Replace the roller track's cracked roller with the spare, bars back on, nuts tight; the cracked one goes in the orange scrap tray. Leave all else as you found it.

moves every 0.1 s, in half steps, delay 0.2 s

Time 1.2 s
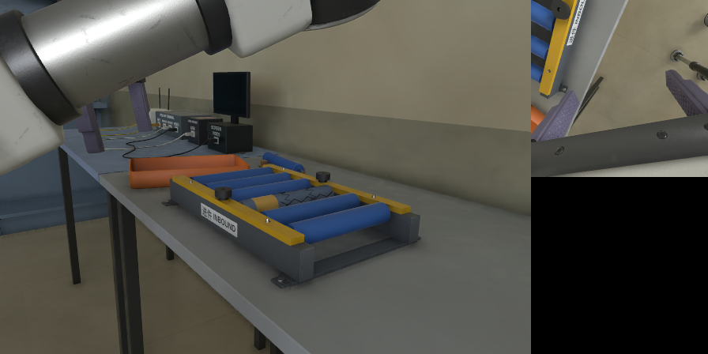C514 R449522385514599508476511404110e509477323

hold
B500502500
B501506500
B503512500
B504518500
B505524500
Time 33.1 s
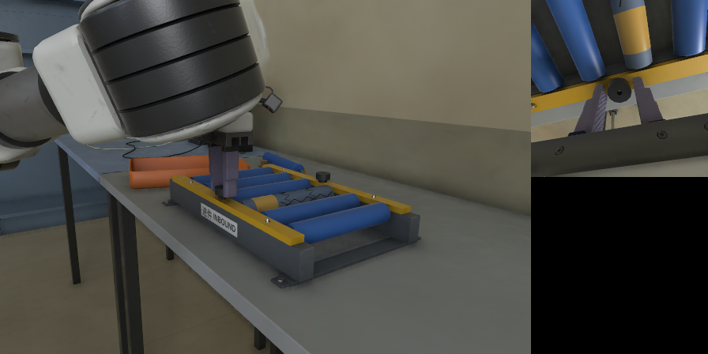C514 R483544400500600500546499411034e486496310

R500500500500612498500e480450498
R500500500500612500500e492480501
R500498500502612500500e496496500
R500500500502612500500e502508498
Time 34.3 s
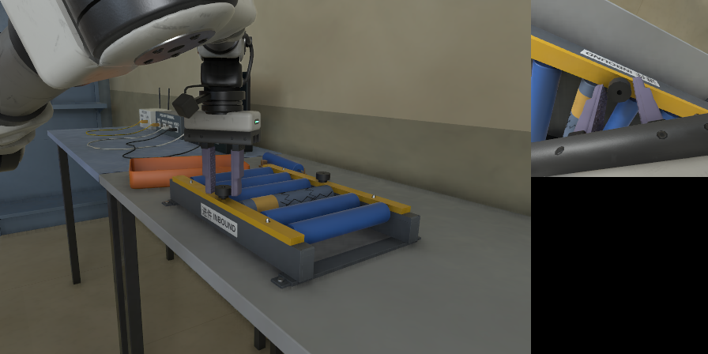C514 R483545400500600500408500540034e482485310

R500500500502612498500e498500498
R500498500500612498500e498494500
R500500500500612500500e502502500
R500500500502612500500e498500498
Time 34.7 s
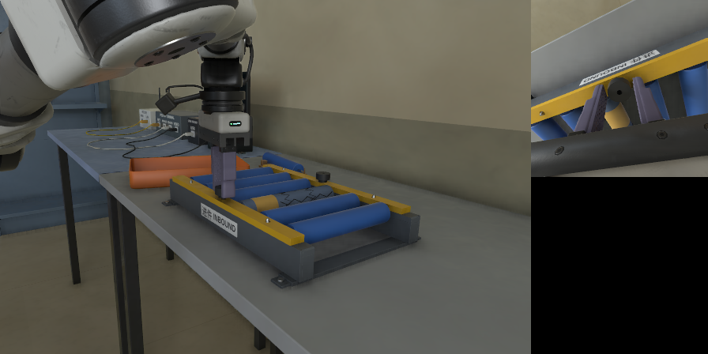C514 R483545400500600500467500594034e482485309

R500500500502612500500e498502496
R500500500500612500500e498496500
R500500500500612500500
R500500500500606498488
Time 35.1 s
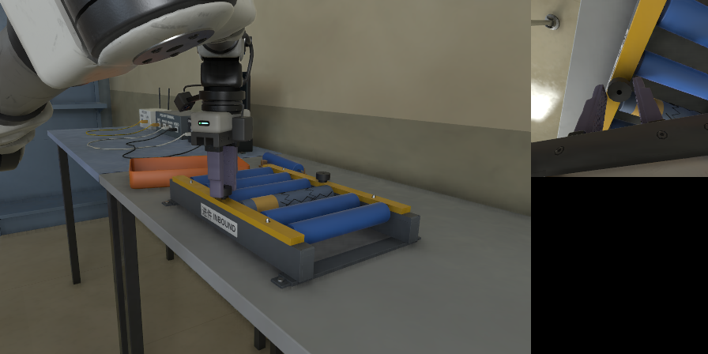C514 R483544400500600500547500588034e482485309

R500498500500568498500
R500500500500520500500
R500500500500460500500
R500500500500414500500
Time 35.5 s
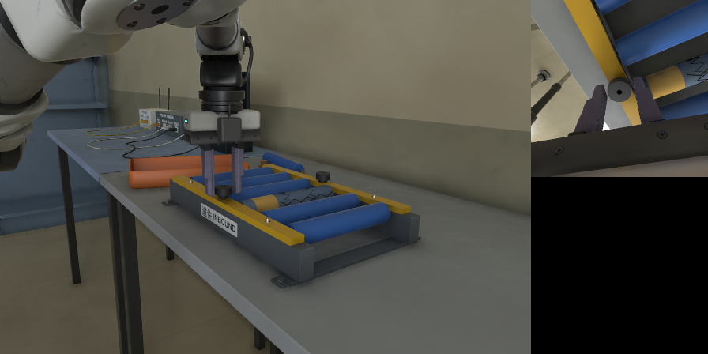C514 R483544400500600500592500538034e480480310

R500500500500392502500e520546498
R500500500500388502500
R500500500500388500500
R500500500498388500500
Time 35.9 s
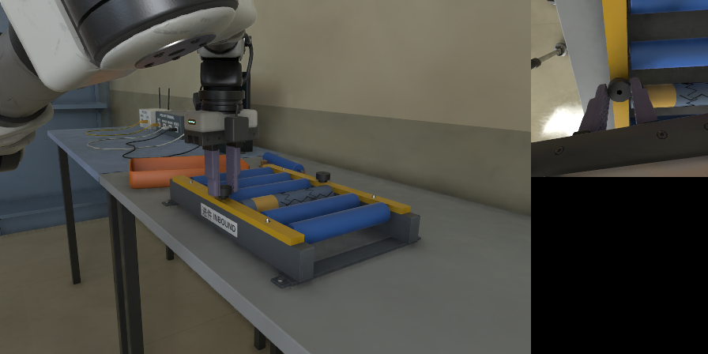C514 R483544400500600500563500577027e483487309

R500500500498388500500e517544508
R500500500498388502500
R500500500500388502500e507522507
R500500500500388502500e502504504
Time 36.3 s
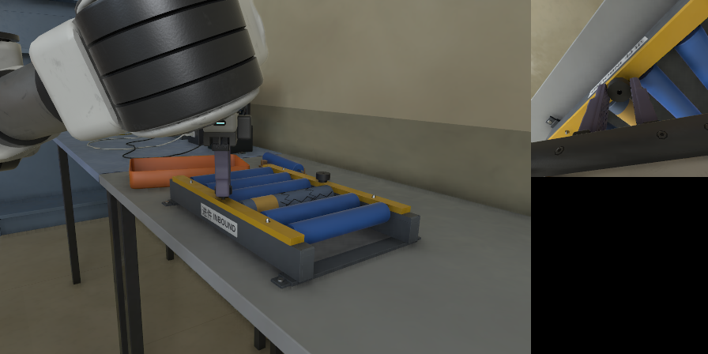C514 R483544400500600500486500599027e487497310

R500498500500388500500e496488498
R500498500500388500500e498492500
R500500500500388500500e502506502
R500500500500386500500e500500504
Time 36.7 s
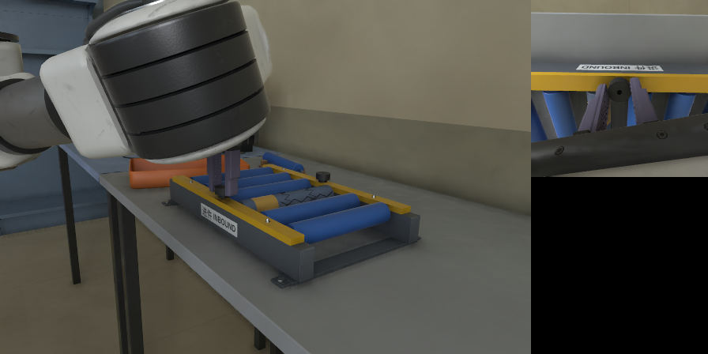C514 R483544400500600500418500558027e487500311

R500500500500386500500e502506504
R500498500498388500500e500494500
R500500500498388500500e502500502
R500498500500388502500e496488500
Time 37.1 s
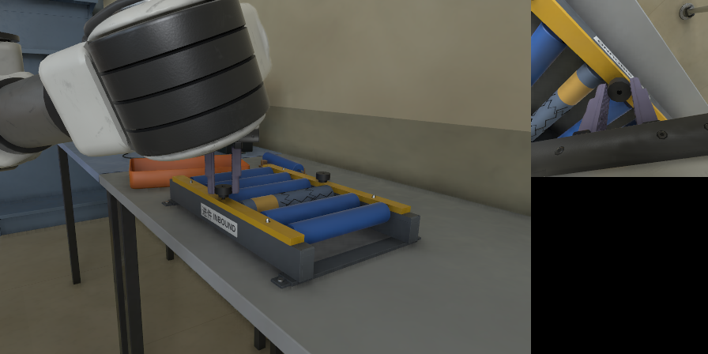C514 R483544400500600500402500479027e488500311

R500498500500388502500e500500502
R500498500500388500500e500500500
R500500500500388500500e500502500
R500500500500388500500e496492498
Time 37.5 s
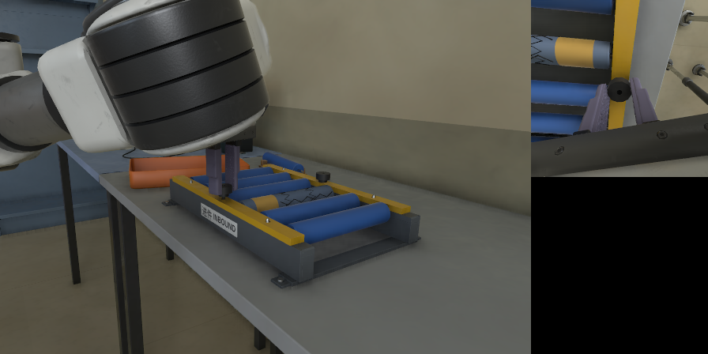C514 R483544400500600500448500414027e487499311

R500500500500388500500e498496500
R500500500500388500500e502506502
R500500500500388502500e500500500
R500500500498388502500e504508500
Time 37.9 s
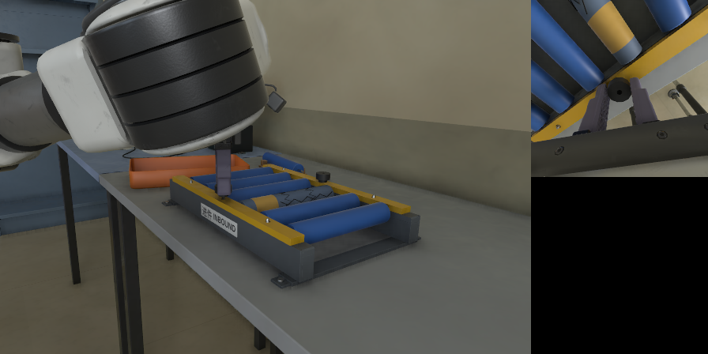C514 R483544400500600500527500404027e487499311

R500498500500388500500
R500498500500394500500e513542511
R500500500500432500500
R500500500500474500500
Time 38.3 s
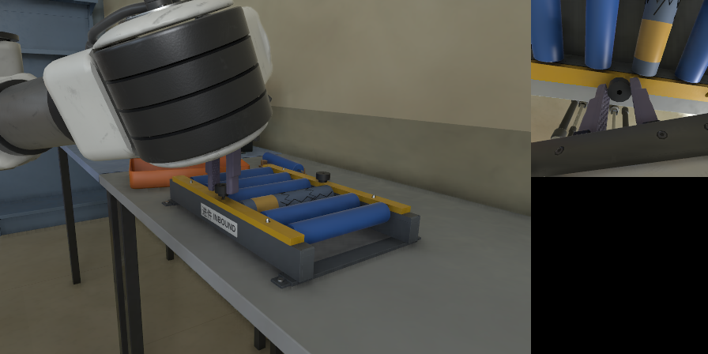C514 R483543400500600500589500454027e488502311

hold
hold
R500490500500502500500
R500478500500504500500
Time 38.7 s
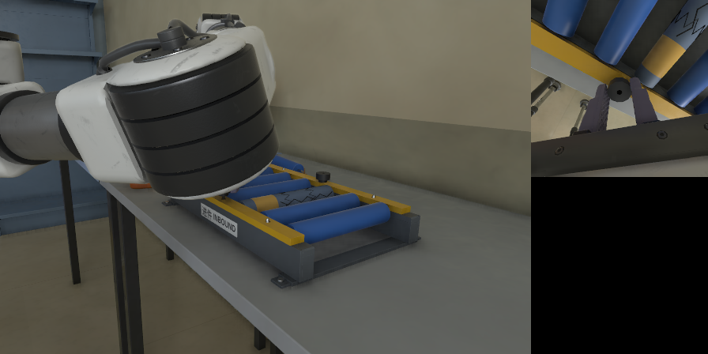C514 R483543400500600500599500483027e489506312

R502468498500510500500
R507466491500516500500e490472495
R521474470500524500500e473468469
R538484448500532500500e451460445
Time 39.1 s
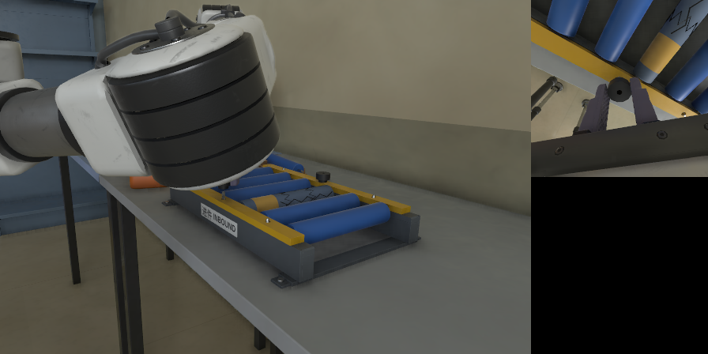C514 R483539400500600500598500480027e489504312

R549494431500538500500e442472436
R554500423500538500500e444494438
R558502422500538500500e450512443
R558502420498538500500e453510451
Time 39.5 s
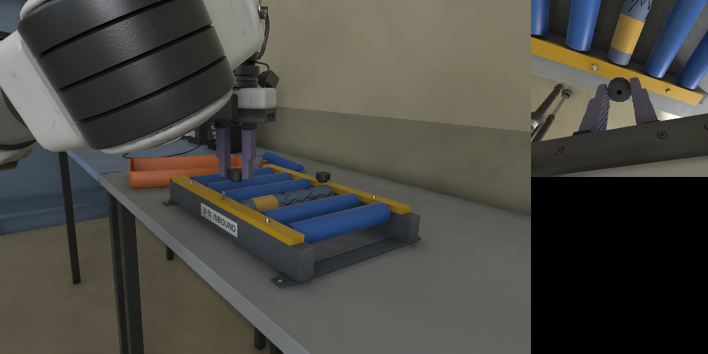C514 R490536390500600500591500459027e481497302

R558504420498538500500e454510455
R558504420498538500500e457502464
R558504420500540500500e447470466
R558502420500540498500e450466473
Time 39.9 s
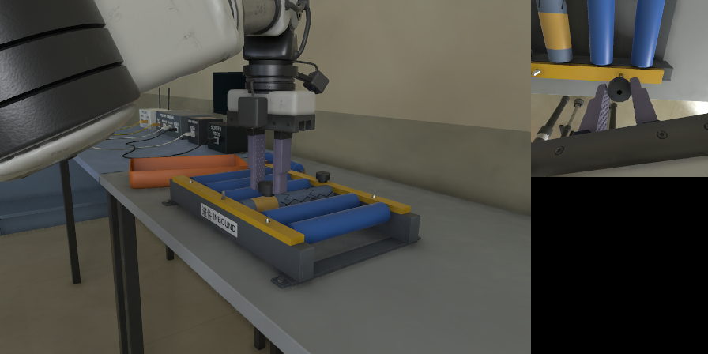C514 R503536373500600500576500435027e470499292

R556502419498538498500e464486478
R556508423498538500500e479502486
R549520435500538500500e485510488
R538536448500538498500e485512488
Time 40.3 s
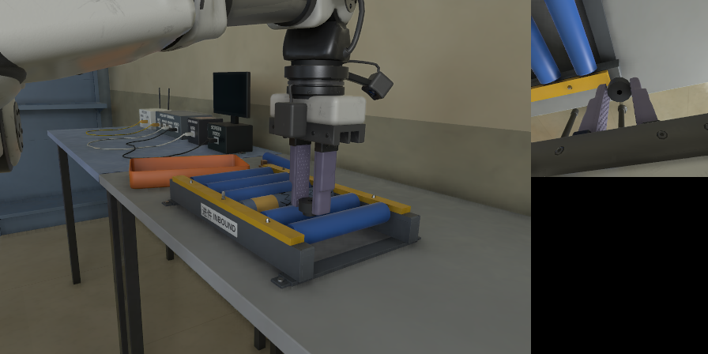C514 R515537356500600500555500416027e461495286

R524558466498538498500
R512576483498538500500
R504576496500532500500
R500564500500526498500e497524494
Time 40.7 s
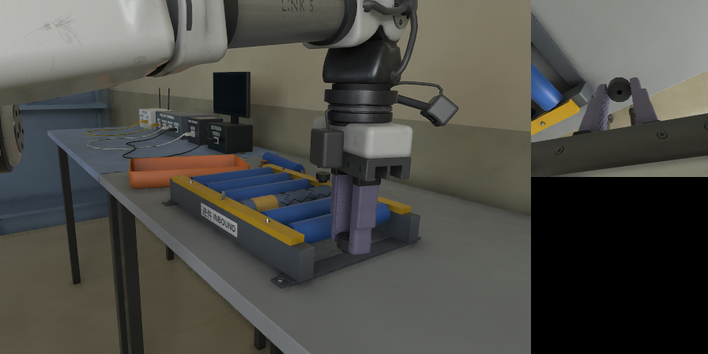C514 R523544345500600500529500404027e458498284

R498544500500516498500
R498528500500506500512
R500512500
R500504500500500500500
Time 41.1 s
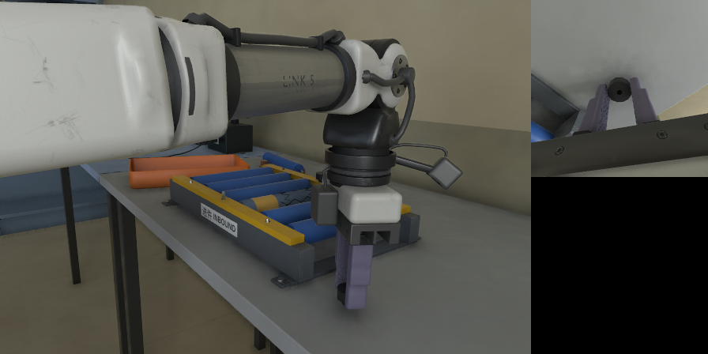C514 R524558345500600500510500400027e458504282

R500502500
hold
hold
hold
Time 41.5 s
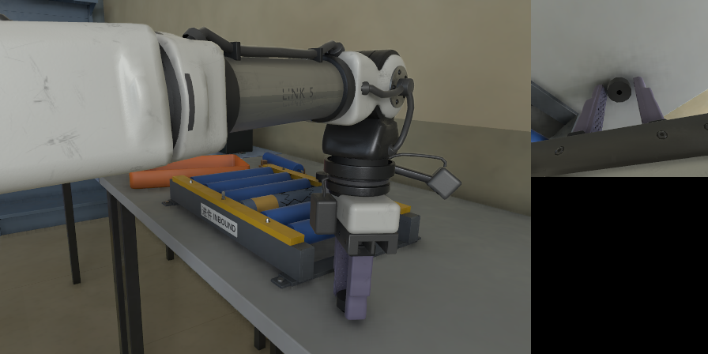C514 R524560344500600500509500400039e458505282

hold
R500482500
R500468500
R500464500500506500500
R500468500500512500500
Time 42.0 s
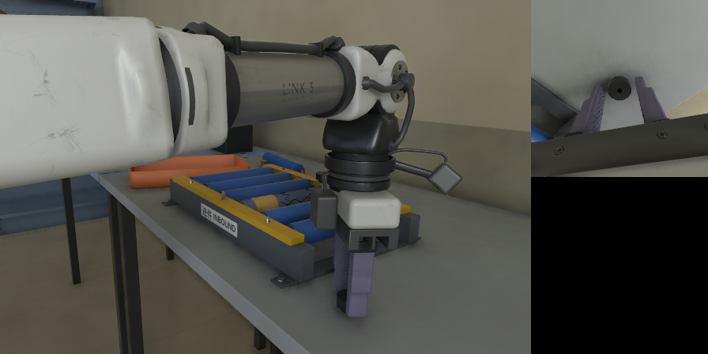C514 R524557345500600500509500400039e458505282

R500460500500522500500e498472504
R500450502500530500500e497462506
R502444502500536500500e499460508
R501444506500538500500e501464510
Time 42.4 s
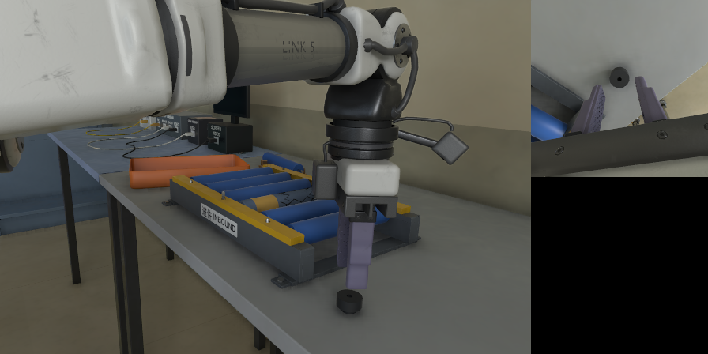C514 R524549345500600500497500400039e458500283

R502454518500540500500e507468513
R501468532500540500511e514470518
R501482546500538500500e522472522
R502492555500538498500e527476527
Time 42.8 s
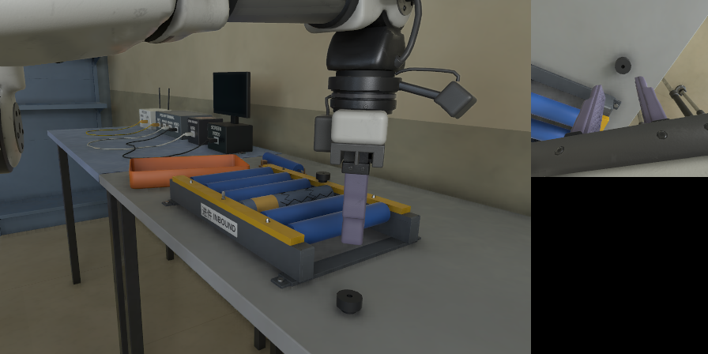C514 R524539347500600500469500405039e458493285

R504496561500540498500e533478532
R504498563500540500500e535480534
R504500563500540500500e535480536
R503500565500538500500e532478537
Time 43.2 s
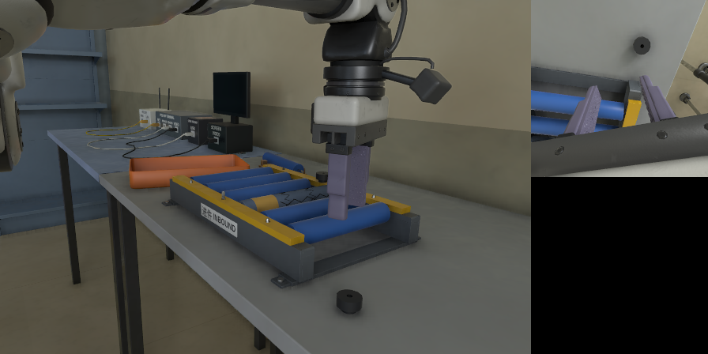C514 R524537359500600500443500418050e464487291

R503498565500538500500e535490536
R504498563500540498500e541510534
R504500563500540498500e539510534
R504500563502540500500e534496540
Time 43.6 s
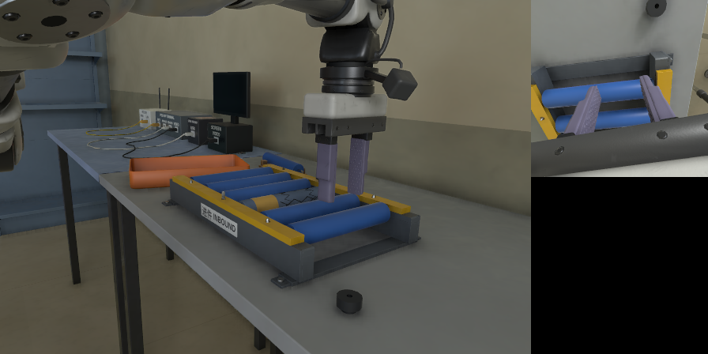C514 R525536372500600499422499437050e471483299

R504498563502540500500
R504498563500540498500e534500544
R504498563500538498500e540516544
R503500565500538500500e536508546
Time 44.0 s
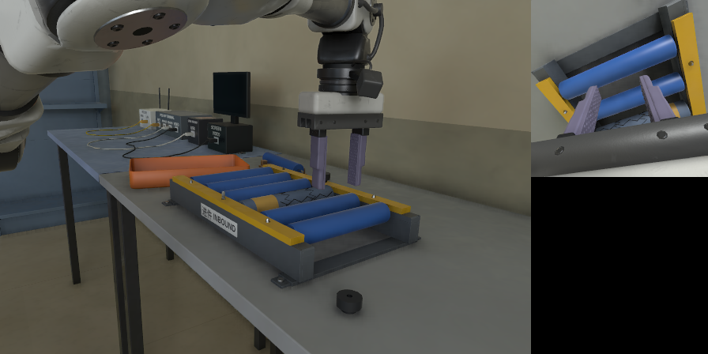C514 R526536386500600500407500462050e479483307

R504498563500540500500e527490549
R502498562500540498500e523484551
R502498562500540498500e523494549
R504500563502540500500e531514551
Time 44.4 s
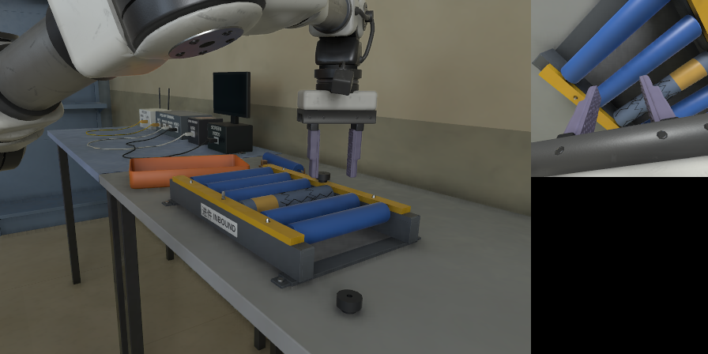C514 R527536399500600499400500490050e486484317

R503500565502538500500e529514551
R503498565500538500500
R502498562500540498500
R502498562500540498500
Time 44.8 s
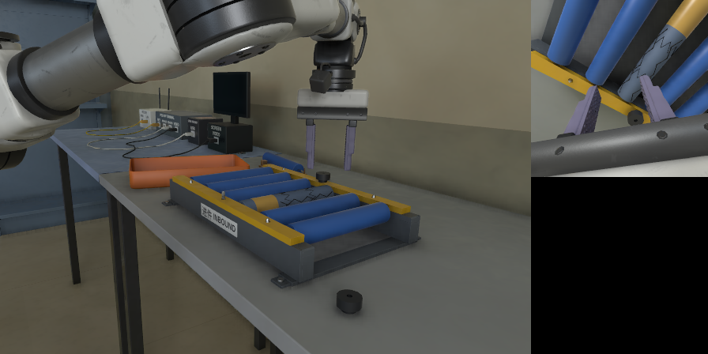C514 R527536413500600500402500519050e492485328

R504500561500540498500
R504502559502538500500
R502508544502534500500
R501516530500528500500e511522525
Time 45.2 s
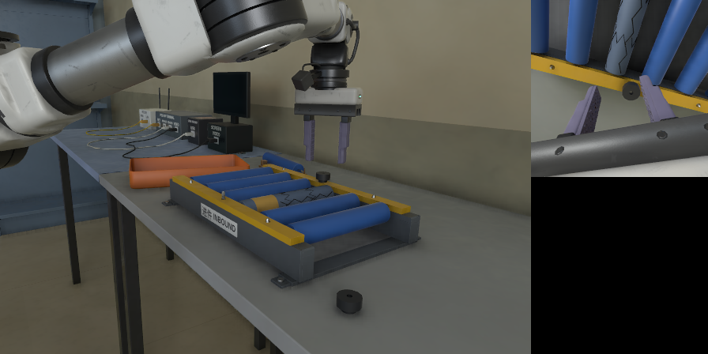C514 R528536426500600499412500547050e496483340

R500524516500524498500e511526511
R501530506500520498500
R500530498500512500500
R500528498
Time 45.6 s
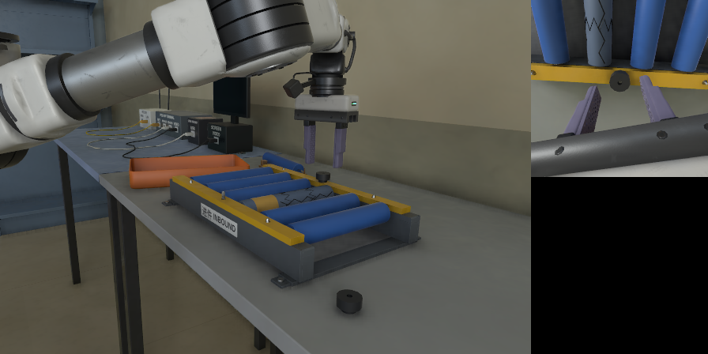C514 R528539432500600500423500564050e498487346

R500518500
hold
hold
hold
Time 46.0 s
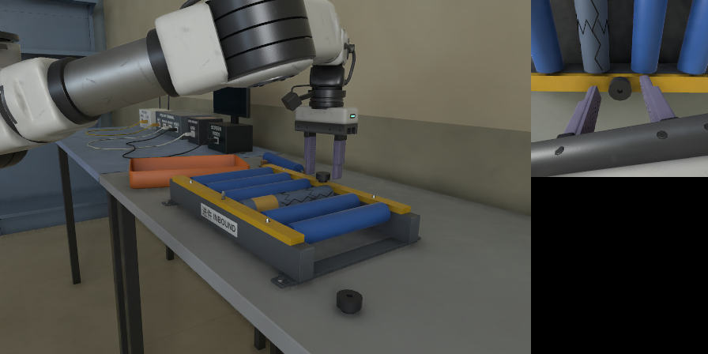C514 R528544431500600500425500567050e499489346

R502500500500538498484
R502502500502576498500e494482499
R500502500502592498500
R500500500502594500500
R500502500500594500500e502506500
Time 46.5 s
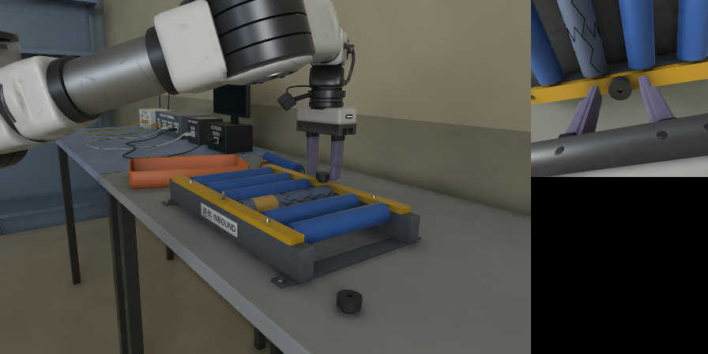C514 R528544431500600500446500584041e499488346

R500502500500594500500
R500502502500592498500
R500502500500592498500
R500502502502594498500e502506500
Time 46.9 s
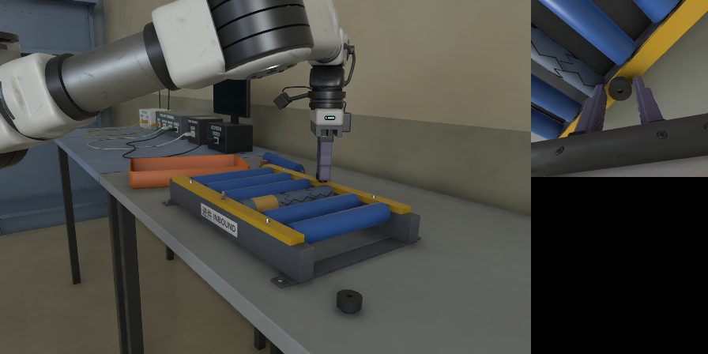C514 R528545431500600500511500599034e498487346

R500502500502594498500
R500502500502594500500
R500502500500588500484e496484504
R500502500500556500500
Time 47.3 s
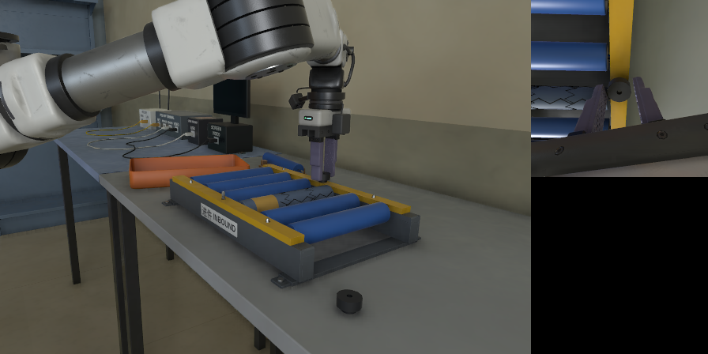C514 R528545432500600500571500570034e498487346

R500500500500514500500
R500500500500458500500
R500500500500412500500e504518496
R500500500500390502500
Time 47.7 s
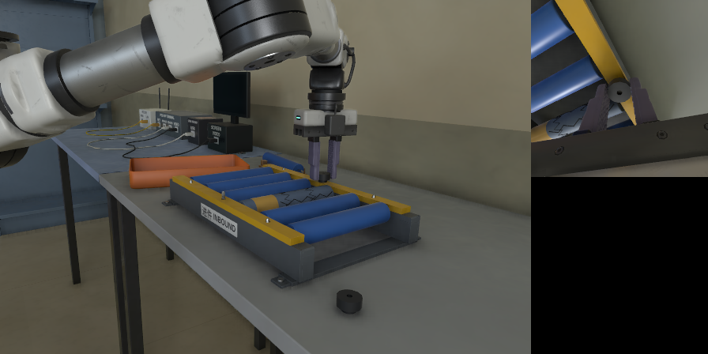C514 R528545432500600500593500536027e498485347

R500500500498386502500e506522499
R500500500498386502500
R500500500498386502500e506520501
R500500500498386502500
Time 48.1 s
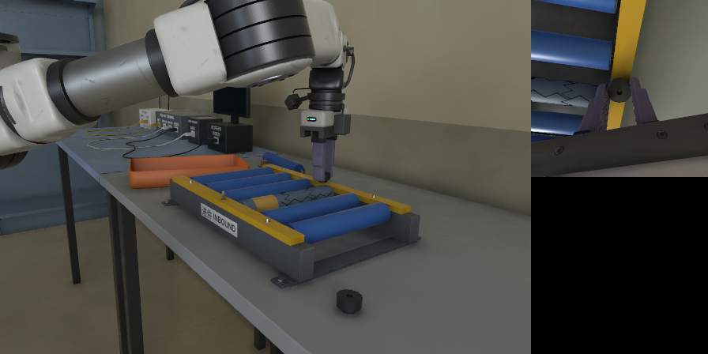C514 R528545432500600500546499589026e499490346

R500500500496386502500e505516507
R500500500496386502500
R500500500496386502500e504514504
R500502500496386500500
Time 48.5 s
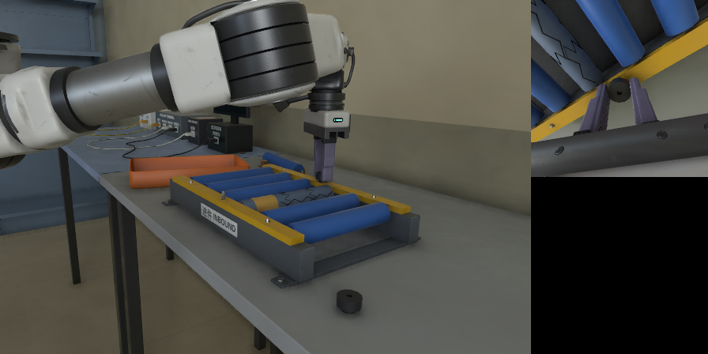C514 R528545432500600501466499594026e500494345

R500502500496386500500e503512506
R500502500496386500500
R500502500496386500500e503510506
R500502500496386500500
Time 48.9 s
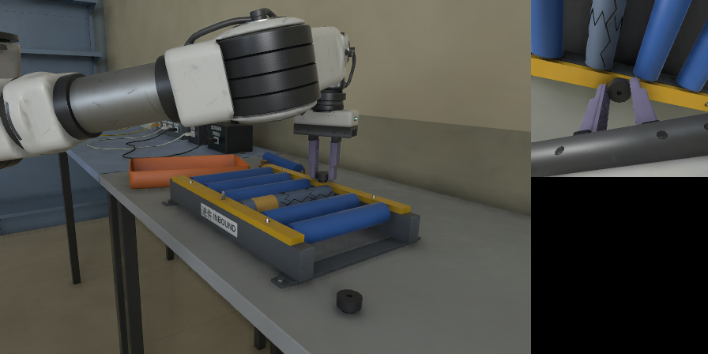C514 R528545432500600501407499538026e501498345

R498502500498386500500e502508502
R498502502498386502500
R498502500498386502500e502512502
R498502500498386502500
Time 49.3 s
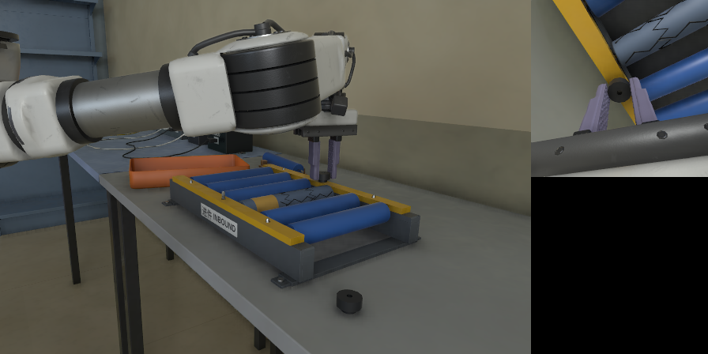C514 R528545432500600501410500457026e502501346

R498502500496386502500e502510504
R498502502496386502500
R498502500496386502500e501504506
R498502500496386502500
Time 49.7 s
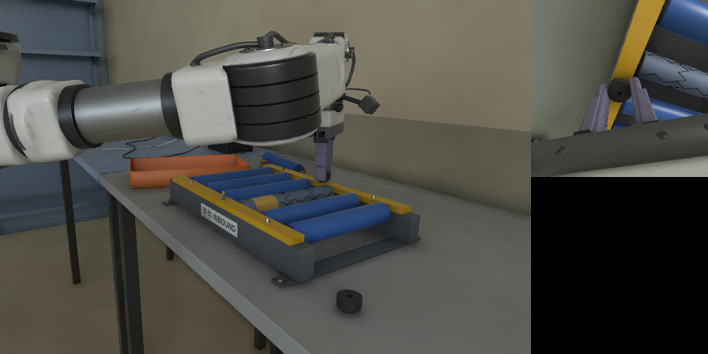C514 R528545432500600501470501404026e502503346

R498502500496386502500e501504506
R498502500496386502500
R498502500496392500510e501502506
R498502500496430500507
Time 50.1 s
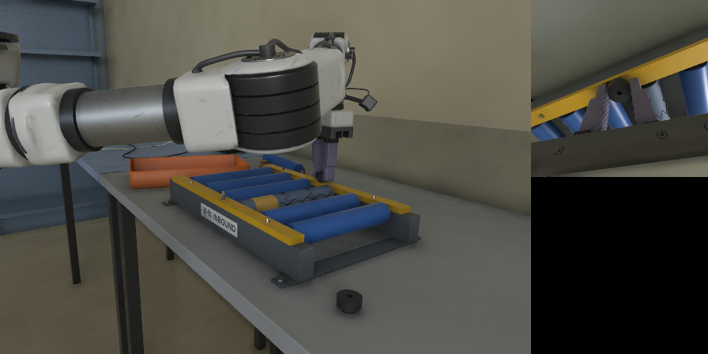C514 R528545432500600501551501414026e502505346

R498502500496472500500
R500500500498494500500
hold
hold
